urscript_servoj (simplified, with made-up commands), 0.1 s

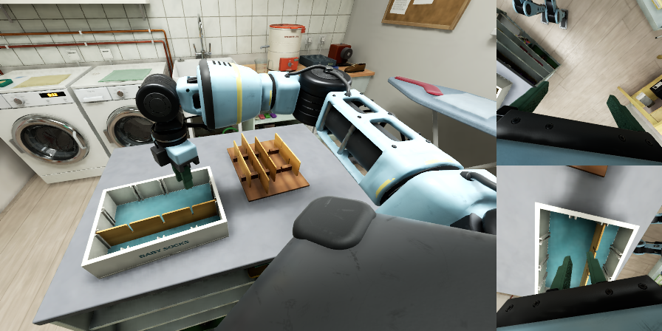R joints 126 39 -92 96 97 -91 -31, 534 -192 129, -1 2 -100, -100 2 1, 28. L joints 28 115 26 118 124 -97 37, 356 385 291, 0 0 -100, 0 100 0, 110. Torso joints 378. Base. Head -46 41. Camera 183 -61 469, 52 -55 -65, -72 -69 0
right: servoj([2.2048, 0.6805, -1.6050, 1.6821, 1.6893, -1.5947, -0.5468])
right: rq_move(189)
left: servoj([0.4855, 2.0150, 0.4561, 2.0680, 2.1677, -1.6978, 0.6454])
left: rq_move(0)
set_torso([0.378])
set_base([0.000, 0.000, 0.0000])
set_head([-0.8052, 0.7134])

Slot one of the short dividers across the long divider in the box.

right: servoj([2.1951, 0.7459, -1.5922, 1.6849, 1.6801, -1.6117, -0.7563])
set_base([0.000, 0.000, 0.0001])
